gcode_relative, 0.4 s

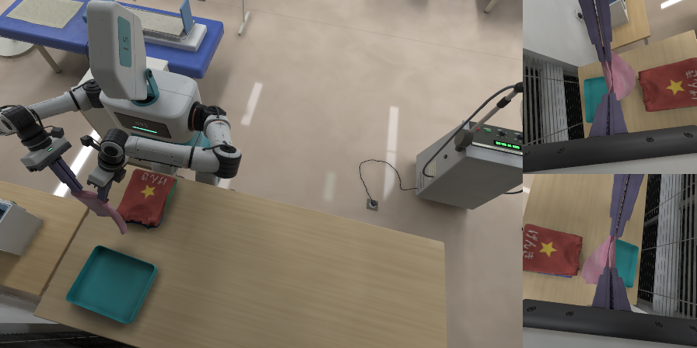R 440 -95 1190, 34 39 -86, 93 0 37, 3. L 442 0 1189, 35 -38 -86, -93 -1 -37, 2. Base. Camera 680 577 2100, -45 -10 -89, -26 97 2

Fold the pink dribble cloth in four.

T1 G91 G1 X30.5 Y30.3 Z-27.0 A0.1 B-1.5 C-1.9 S0.0
T2 G91 G1 X33.6 Y30.1 Z-26.3 A-0.1 B-1.2 C-1.4 S0.0
